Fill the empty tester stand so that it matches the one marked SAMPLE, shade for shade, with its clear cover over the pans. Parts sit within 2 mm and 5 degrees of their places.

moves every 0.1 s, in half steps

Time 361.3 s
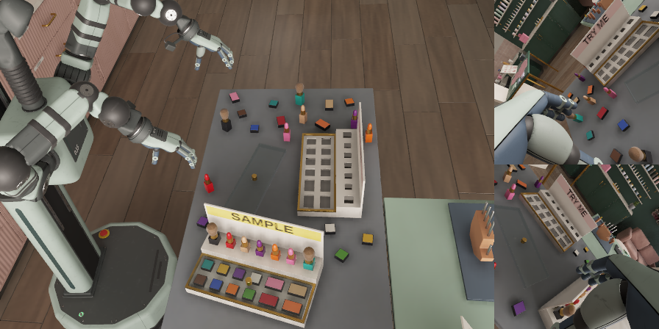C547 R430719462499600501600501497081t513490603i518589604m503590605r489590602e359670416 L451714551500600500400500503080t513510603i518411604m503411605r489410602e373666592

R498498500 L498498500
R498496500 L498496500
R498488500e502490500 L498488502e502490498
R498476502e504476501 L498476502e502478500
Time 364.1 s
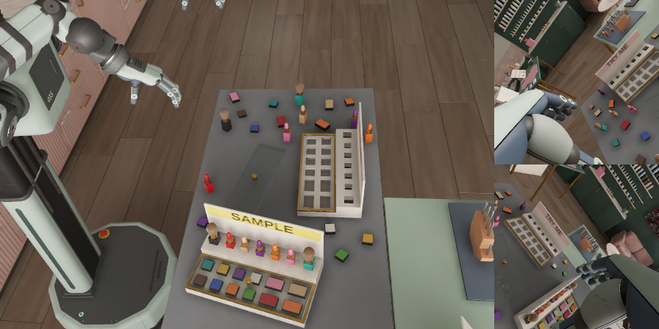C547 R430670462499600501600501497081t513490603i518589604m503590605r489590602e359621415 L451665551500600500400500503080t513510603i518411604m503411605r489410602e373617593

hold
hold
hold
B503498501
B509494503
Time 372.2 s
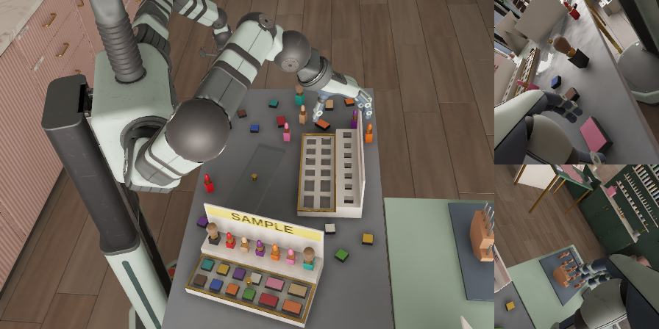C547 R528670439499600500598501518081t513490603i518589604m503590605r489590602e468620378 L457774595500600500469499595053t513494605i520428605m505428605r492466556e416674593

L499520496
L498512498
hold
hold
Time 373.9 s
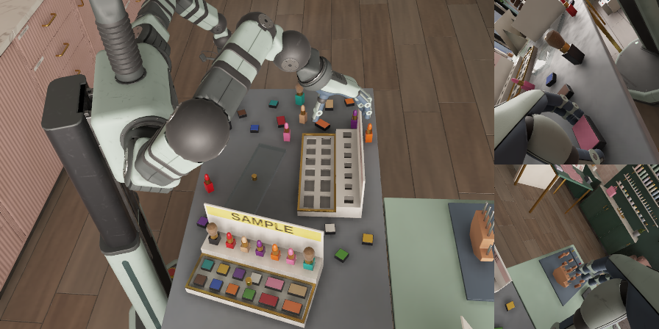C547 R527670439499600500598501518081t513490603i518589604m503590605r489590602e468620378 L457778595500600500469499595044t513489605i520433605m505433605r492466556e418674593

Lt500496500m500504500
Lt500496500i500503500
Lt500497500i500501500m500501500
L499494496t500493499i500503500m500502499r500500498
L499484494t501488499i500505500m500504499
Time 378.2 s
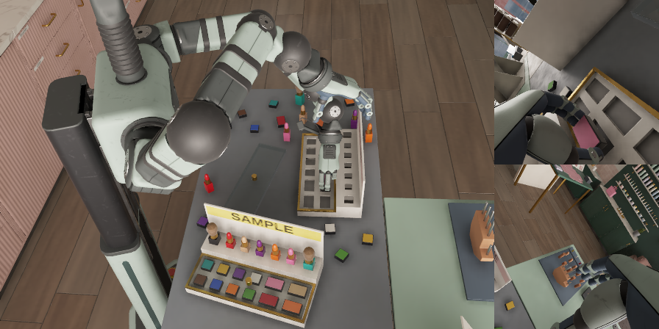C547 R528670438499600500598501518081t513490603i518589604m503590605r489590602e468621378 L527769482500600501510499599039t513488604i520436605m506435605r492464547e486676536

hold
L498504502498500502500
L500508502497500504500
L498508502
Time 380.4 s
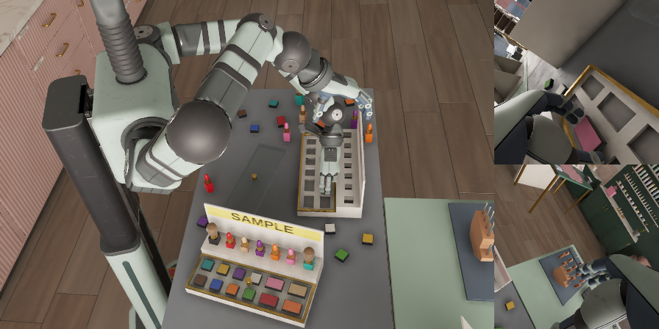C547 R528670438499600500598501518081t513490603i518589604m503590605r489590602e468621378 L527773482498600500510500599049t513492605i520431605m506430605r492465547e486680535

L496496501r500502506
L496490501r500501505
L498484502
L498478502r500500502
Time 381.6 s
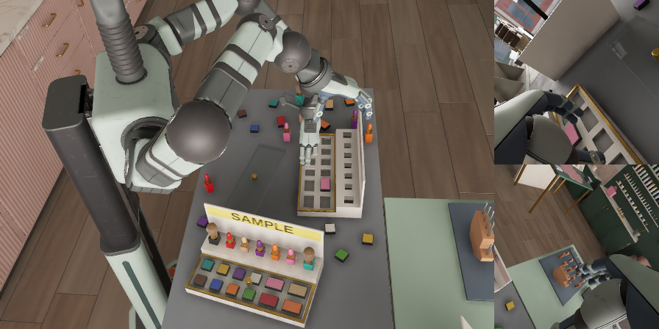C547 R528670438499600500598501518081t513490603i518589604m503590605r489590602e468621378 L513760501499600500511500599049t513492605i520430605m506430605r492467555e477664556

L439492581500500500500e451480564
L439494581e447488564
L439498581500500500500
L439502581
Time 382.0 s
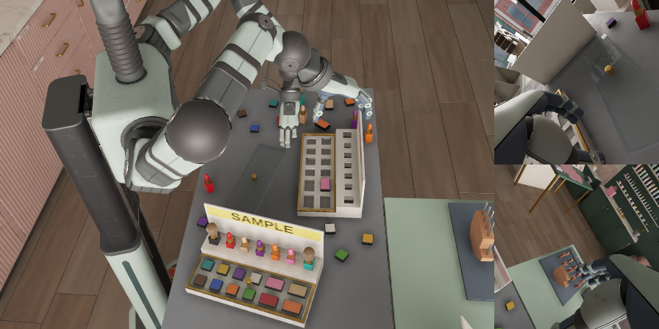C547 R528670438499600500598501518081t513490603i518589604m503590605r489590602e468620378 L500759519499600500511500599049t513492605i520430605m506430605r492467555e466660571

L437506580
L437508580
L439510577502502498500
L441516577
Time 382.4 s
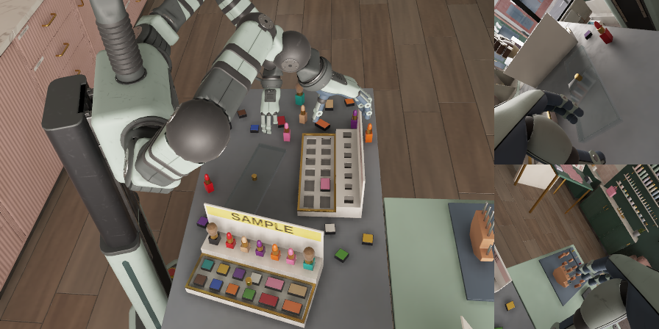C547 R527670438499600500598501518081t513490603i518589604m503590605r489590602e468620378 L487761537500600500511500599049t513492605i520430605m506430605r492467555e453658580

L446520570500500500500
L454524556e465514522
L466528542
L478530525502500500500
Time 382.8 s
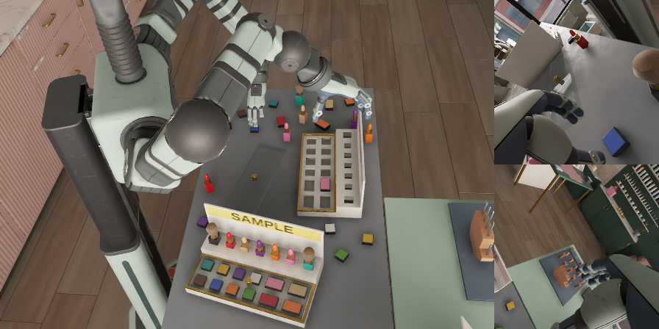C547 R527670438499600500598501518081t513490603i518589604m503590605r489590602e468621378 L477767550500600499511501599049t513492605i520430605m506430605r492467555e445660585

L488522513
hold
hold
hold
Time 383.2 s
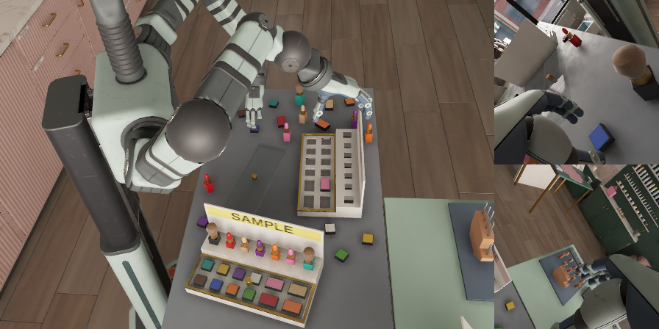C547 R528670438499600500598501518081t513490603i518589604m503590605r489590602e468621378 L476770552500600500511500599049t513492605i520430605m506430605r492467555e446662585

hold
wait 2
L501500496
hold
hold
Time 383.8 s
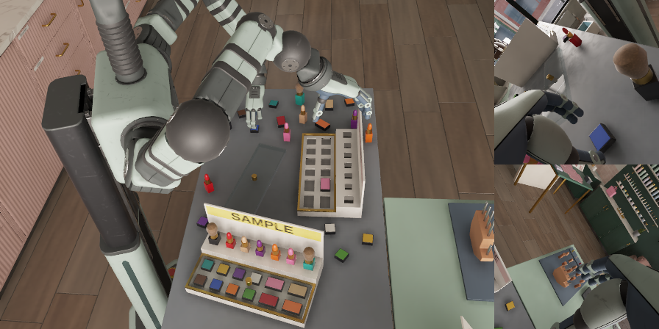C547 R528670438499600500598501518081t513490603i518589604m503590605r489590602e468621378 L476770552500600500511500599049t513492605i520430605m506430605r492467555e446662585

hold
L496510497t500496500i500503500m500504500
L496522497t500495500i500505500m500505500
L498528498t500495500m500505500
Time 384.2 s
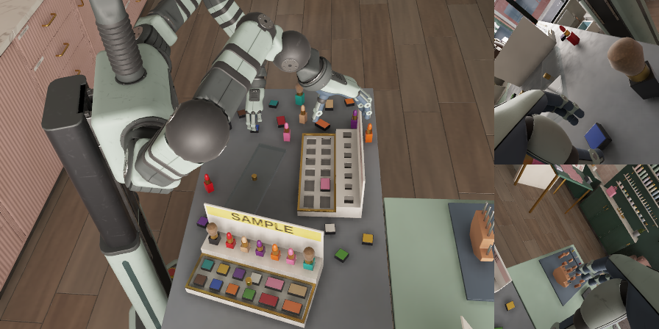C547 R527670438499600500598501518081t513490603i518589604m503590605r489590602e468621378 L475773552500600500511500599042t513488605i520434605m506434605r492467555e447664585

L500528498t500498500i500501500m500501500
L500520498t500493499i500503499m500503499r500499499
L498512500t500498500i500501500m500501500r500499500
L496506499t500497500i500503500m500503500
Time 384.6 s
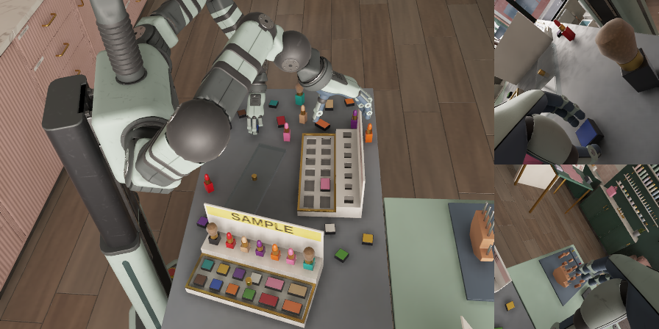C547 R528670438499600500598501518081t513490603i518589604m503590605r489590602e468621378 L476777552500600500511500599035t513484604i520436605m506436605r492466555e449667584

Lt500502500i500500501m499500500r500500501
hold
Li500499500m500499500
Lt500499500i500503499m500502500
Lt500495500i500506499m500505500
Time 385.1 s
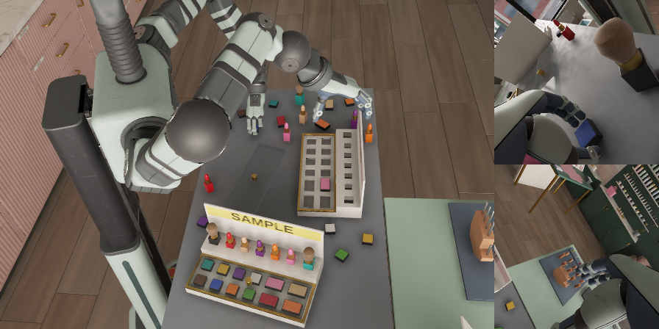C547 R528670438499600500598501518081t513490603i518589604m503590605r489590602e468621378 L476778552500600500511500599035t513485604i520438605m505437605r492466556e449667584

Li500505500m500505500
Lt500496500i500504500m500505500
Lt500496500i500504500m500504500
hold
Lt500499500i499500500m500501500
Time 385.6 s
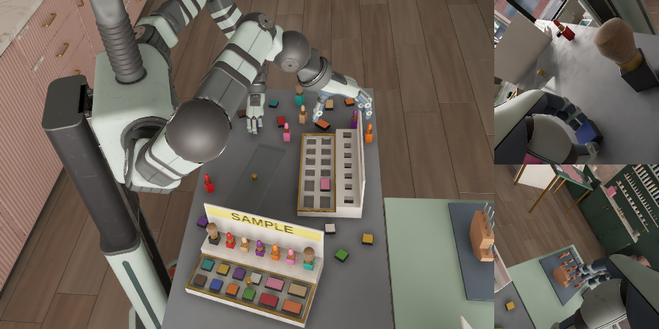C547 R527670438499600500598501518081t513490603i518589604m503590605r489590602e468621378 L476777552500600500511500599025t513481604i520443605m505443605r492466556e449667584

Lt500495499i499501500m500502499r500500499
Lt500490498i499504499m500504498r500500497
Lt501489498
L498496498t501489498i500506499m500506499
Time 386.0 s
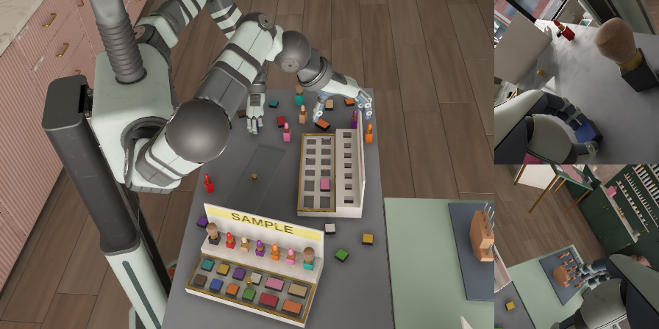C547 R528670438499600500598501518081t513490603i518589604m503590605r489590602e468621378 L476777552500600500511500599024t513480604i519443605m505443605r492466553e449667584

L498486498m500506499r500500498
L500472498i500506499r500500498
L505456493m500506498r500500498
L512442487
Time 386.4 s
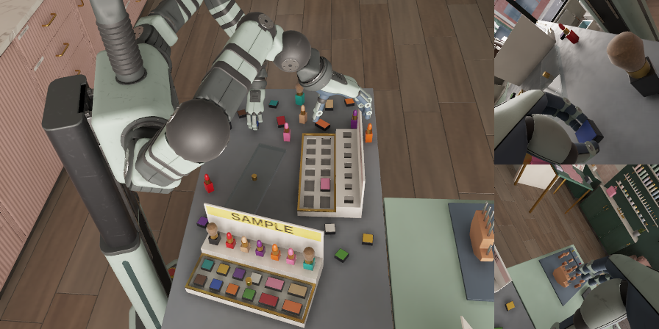C547 R528670438499600500598501518081t513490603i518589604m503590605r489590602e468621378 L476772551500600500511500599023t513480604i520443605m505443605r492466551e448663584

L525434479r500500498e492466497
L539428467
L554436455
L568448446t500489497r500499498
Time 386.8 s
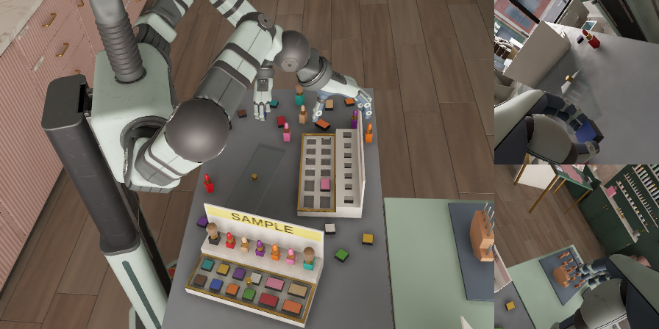C547 R527670438499600500598501518081t513490603i518589604m503590605r489590602e468620378 L485757544500600500511500599023t513480604i520443605m505443605r492466549e448655582

L575464439
L579478438
L579496438
L579510438r500499499
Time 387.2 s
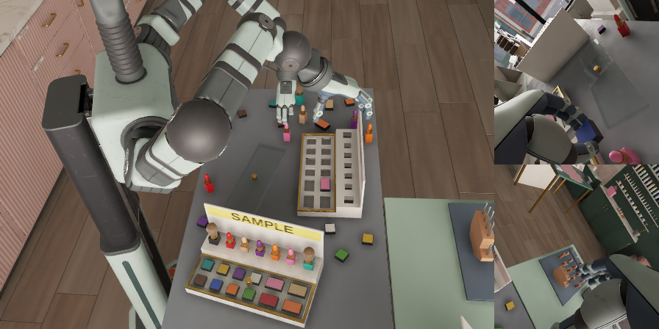C547 R528670438499600500598501518081t513490603i518589604m503590605r489590602e468620378 L502752531500600501511499599023t513480604i520444605m505443605r492465548e461655573

L572526441
L566540446
L550550460
L532554474
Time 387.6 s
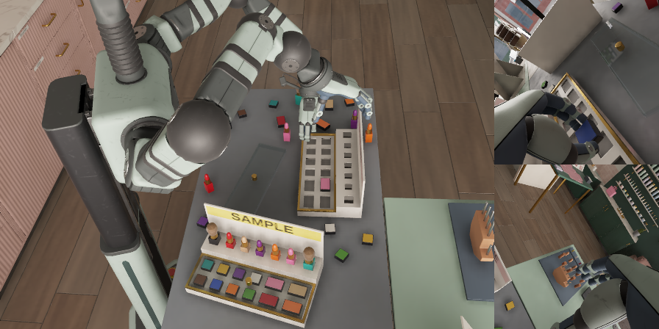C547 R528670438499600500598501518081t513490603i518589604m503590605r489590602e468620378 L517761520499600500511500599023t513480604i520444605m505443605r492464547e474664562

L516548486
L505538495
L500520500
L498504502500500498500
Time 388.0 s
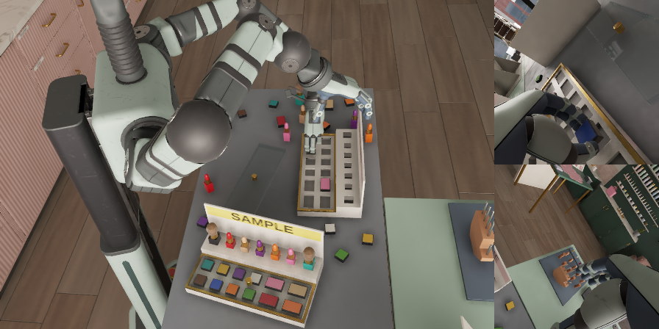C547 R528670438499600500598501518081t513490603i518589604m503590605r489590602e468620378 L520769518500600500511500599023t513480604i520444605m505443605r492464547e477672558

hold
hold
hold
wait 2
L498498502t502489498
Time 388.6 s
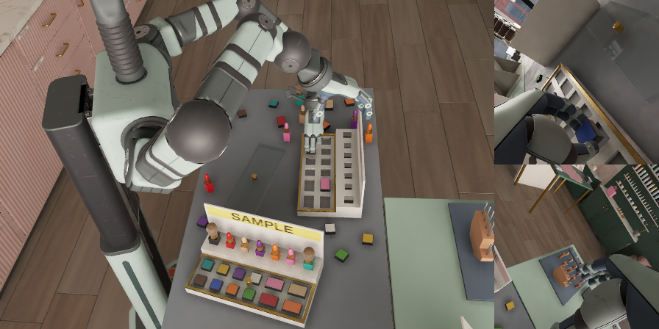C547 R528670438499600500598501518081t513490603i518589604m503590605r489590602e468620378 L519769518500600500511500599023t513480604i520444605m505443605r492464547e477671558

hold
hold
hold
L498506500498502502500
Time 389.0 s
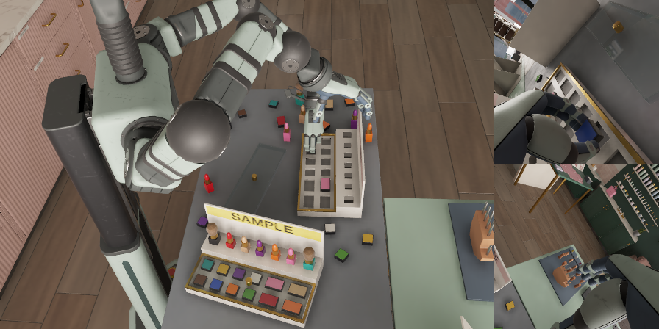C547 R528670438499600500598501518081t513490603i518589604m503590605r489590602e468620378 L520769518500600500511500599023t514480604i520443605m505444605r492464547e477671558

L498510498496502503500
L498510498498502502500
L498508500
L498506500
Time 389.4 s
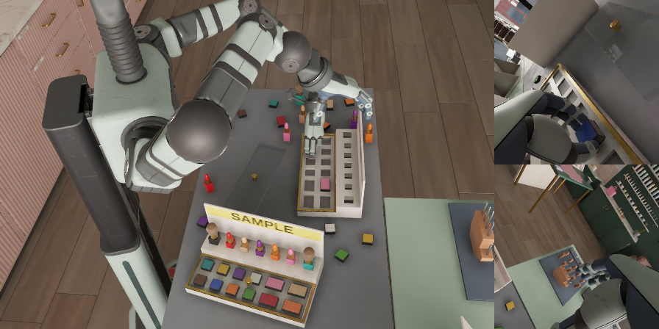C547 R528670438499600500598501518081t513490603i518589604m503590605r489590602e468620378 L519772518499600499513501599023t514480604i520443605m505444605r492464547e478674557

L498504500
L498504500
hold
L498502500
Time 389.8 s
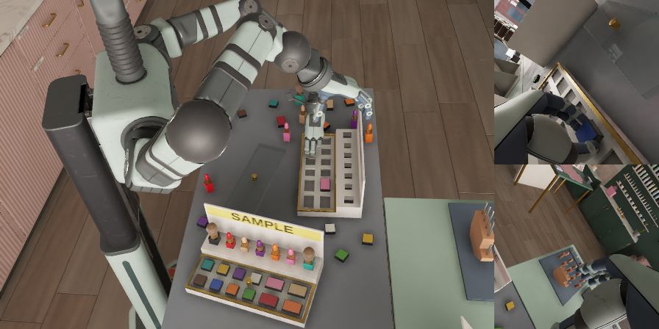C547 R528670438499600500598501518081t513490603i518589604m503590605r489590602e468620378 L520773518499600499513501599023t514480604i520443605m505444605r492464547e478675557

hold
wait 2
Lt500494499i500503499m500503499
Lt499500500i500501500m500501500
Lt500501500i500499500m500499500
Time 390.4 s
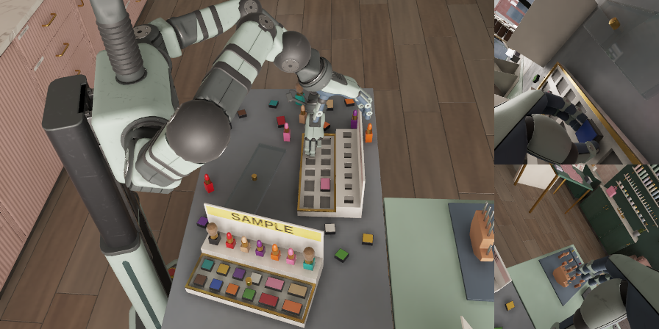C547 R528670438499600500598501518081t513490603i518589604m503590605r489590602e468620378 L520773518499600499513501599024t514481605i520443605m506443605r492464547e478675557

hold
Lt501500500i500498500m500498500
Lt500501500
Lt500504500i500496500m500496500
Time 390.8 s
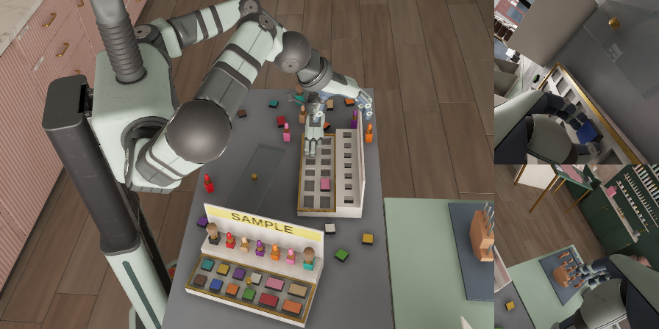C547 R528670438499600500598501518081t513490603i518589604m503590605r489590602e468620378 L520773518499600499513501599028t514482605i520441606m506441606r492464547e478675557

Lt500503500
Lt500501500r500501503
Lt499500500r500501504
L498496502t499499500r500501504
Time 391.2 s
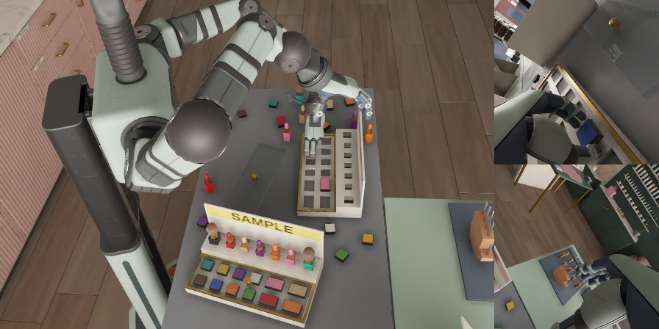C547 R528670438499600500598501518081t513490603i518589604m503590605r489590602e468620378 L520773518499600499513501599033t513484605i520438606m506438606r492465550e478675557

L497492504r500501505
L497484504r500501504
L498478502r500501504
L498470502
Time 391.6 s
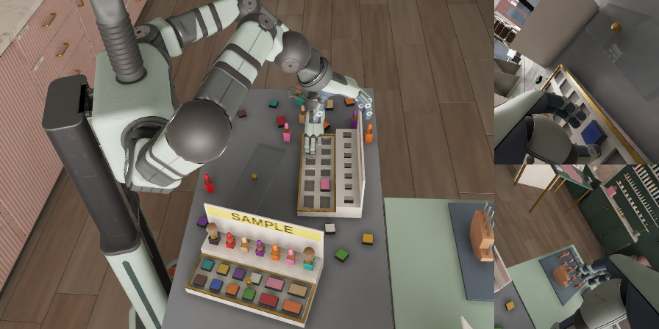C547 R528670438499600500598501518081t513490603i518589604m503590605r489590602e468620378 L520769518499600499513501599033t513484605i520438606m506438606r492466555e477673558

L495460505500496500500e487476519
L490452517500494500500
L477448535500492500500
L467452554500492500500
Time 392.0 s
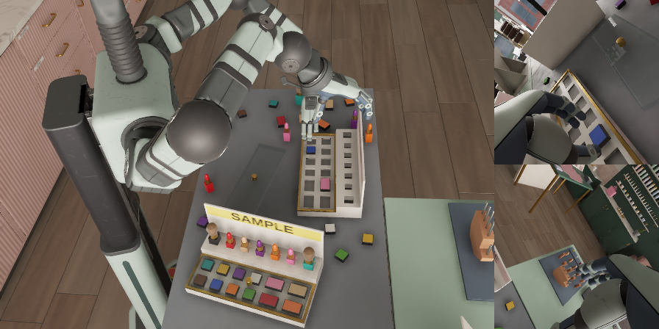C547 R528670438499600500598501518081t513490603i518589604m503590605r489590602e468620378 L517759524499600499508501600033t513484605i520438606m506438606r492466555e473665564

L458460573500490500500
L451476584502488500500
L448492588502488500500
L450508588500490500500e446502543
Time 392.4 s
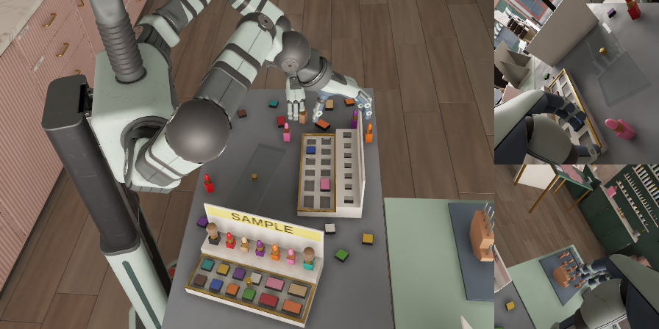C547 R527670438499600500598501518081t513490603i518589604m503590605r489590602e468620378 L506755543500600499499501600033t513484605i520438606m506438606r492466555e460658575

L451524582500490500500e453516538
L458538571502490500500
L469548552502492498500
L482548532502492498500
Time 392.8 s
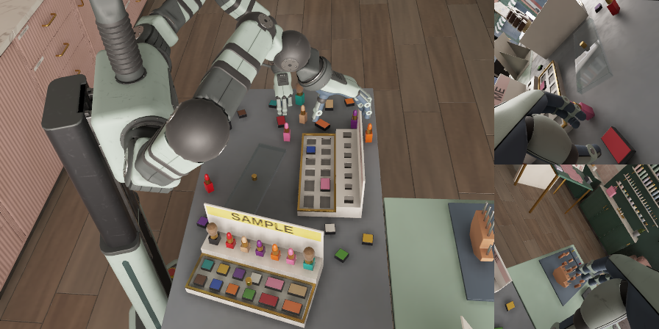C547 R527670439499600500598501518081t513490603i518589604m503590605r489590602e468620378 L499765557500600500492500600033t513484605i520438606m506438606r492466555e452663582

L490542515
L496528503500496500500
L498512500500498500500
hold
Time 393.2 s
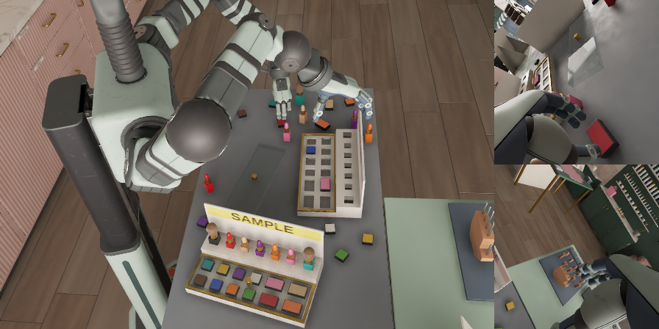C547 R528670438499600500598501518081t513490603i518589604m503590605r489590602e468620378 L498770559500600500489500599033t513484605i520438606m506438606r492466555e453668582

hold
hold
hold
L499498496
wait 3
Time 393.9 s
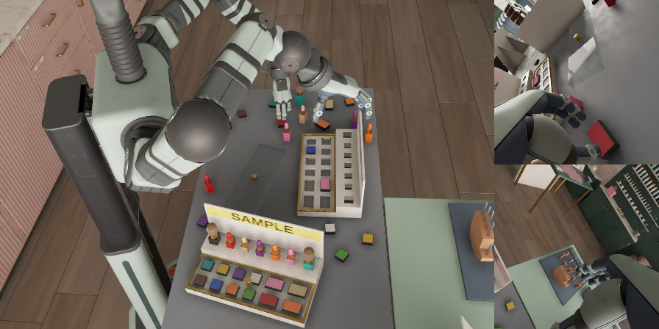C547 R528670438499600500598501518081t513490603i518589604m503590605r489590602e468620378 L498770558500600500490500599033t513484605i520438606m506438606r492466555e453667582

L498504498t500503500i500497500m500497500
L498510498t500506500i500494500m500494500
L500516498t500509500i500491500m500491500
L498518498t500508500i500492500m500492500
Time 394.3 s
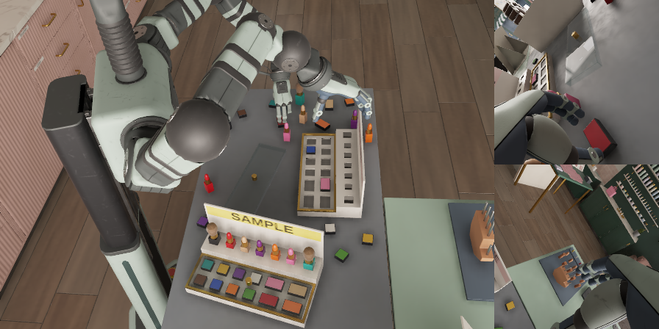C547 R527670438499600500598501518081t513490603i518589604m503590605r489590602e468620378 L498773558500600500490500599045t513490605i520431606m506431606r492466555e454669582

L498518500
L498518500
L498514498
L498512498
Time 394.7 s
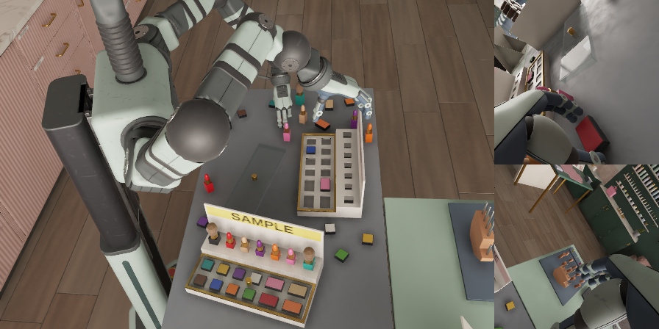C547 R527670438499600500598501518081t513490603i518589604m503590605r489590602e468620378 L498776558500600500489500599053t513493605i520428606m506428606r492466555e455672581

L498508500
L498504500
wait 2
L498498498t500499500i500501500m500502500
Lt500496500i500504500m500505500
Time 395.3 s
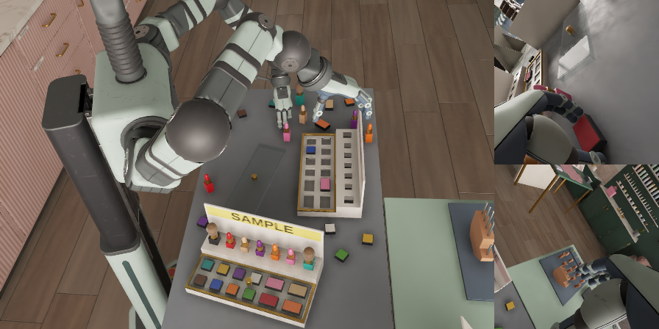C547 R527670438499600500598501518081t513490603i518589604m503590605r489590602e468620378 L498778558500600500489500599052t513493605i520428606m506429606r492466555e455673581

hold
Lt500496500i500504500m500505500
Lt500496500i500505500m500505500
Lt500496500i500505500
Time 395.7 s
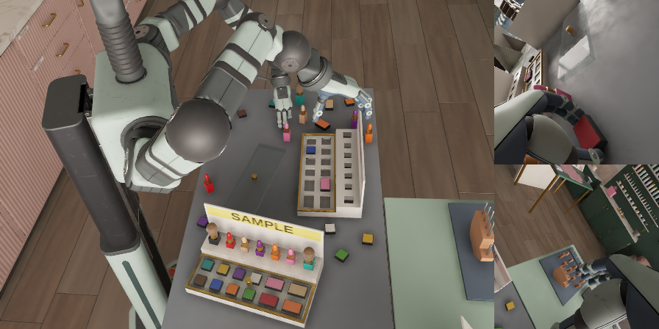C547 R528670438499600500598501518081t513490603i518589604m503590605r489590602e468620378 L498778558500600500489500599042t513489605i520434606m506434606r492466555e455673581

Lt500496500m500501500
Li499501499m500502499
Lt500492499i499502500m500504499r500500498
Lt501488498i499505499m499506498
